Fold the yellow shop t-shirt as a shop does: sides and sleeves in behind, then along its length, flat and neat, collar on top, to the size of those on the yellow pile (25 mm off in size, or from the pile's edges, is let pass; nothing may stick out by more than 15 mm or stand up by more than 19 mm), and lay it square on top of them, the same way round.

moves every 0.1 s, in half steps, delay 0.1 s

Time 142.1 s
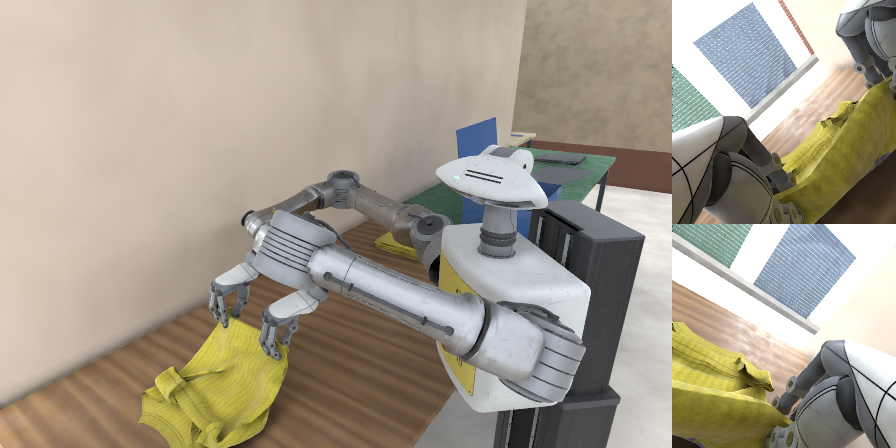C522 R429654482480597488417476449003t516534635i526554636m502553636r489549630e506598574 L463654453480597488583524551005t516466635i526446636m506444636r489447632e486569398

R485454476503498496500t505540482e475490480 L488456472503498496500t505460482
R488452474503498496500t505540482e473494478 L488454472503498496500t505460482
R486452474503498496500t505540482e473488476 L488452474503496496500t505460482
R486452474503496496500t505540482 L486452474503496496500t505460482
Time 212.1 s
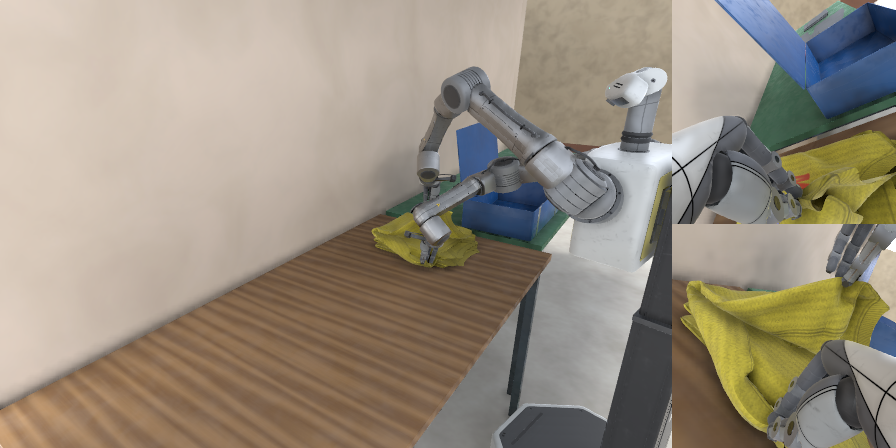C522 R578677610487596526534480592000t517544635i522553635m507555635r488551631e644600611 L591639643503599512472512405000t517458635i525445636m506447635r489448631e591526560

R509478497508494511500t502518494 Lt505461481
R509480497509496509500t502518494 Lt505461481
R508482499509496507500t502519493 Lt505461481
R506486501507498507500t502519493 Lt505461480
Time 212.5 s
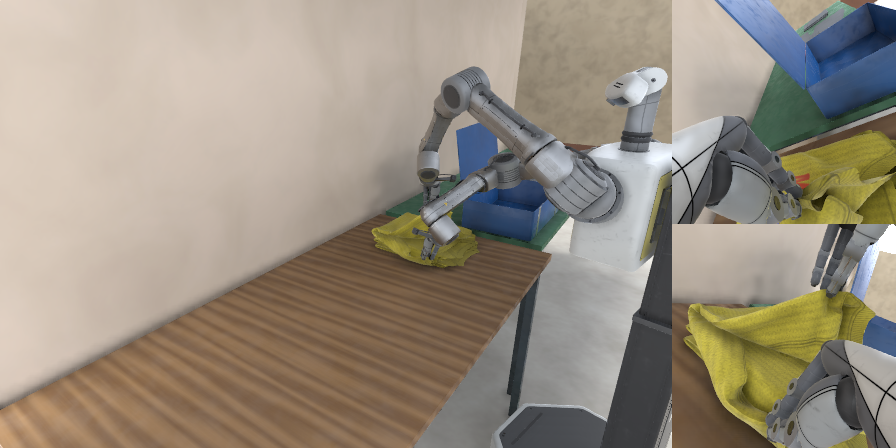C522 R578673609478592531532477592000t517543635i524551635m507554635r488551631e645597614 L591639643503599512472512405000t517458635i525445636m506447635r489448631e591526560

R504492501503498505500t502519493 Lt505461480
Rt502519493 Lt505461481
Rt502519493 Lt505461481
Rt502519493 Lt505461481
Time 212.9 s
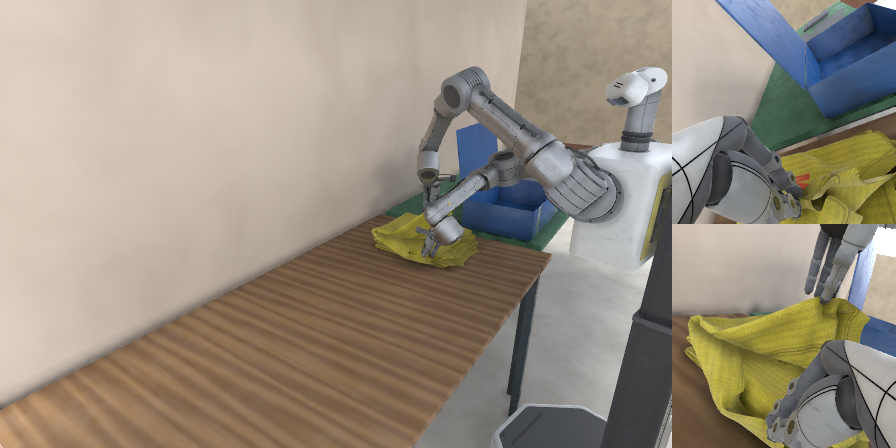C522 R579671610475591534531475592000t517543635i524551635m507554635r488551631e645596615 L590639643503599512472512405000t517458635i525445636m506447635r489448631e591526560

Rt502519493 Lt505461481
Rt502519493 Lt505461480
R504496499t502519493 Lt505461480
R506490499502500502500t502519493 Lt505461481
R508484501503500505500t502519493 Lt505461481
R510480503505498505500t502519493 Lt505461481
R513476506507498507500t502519493e499478506 Lt505461481
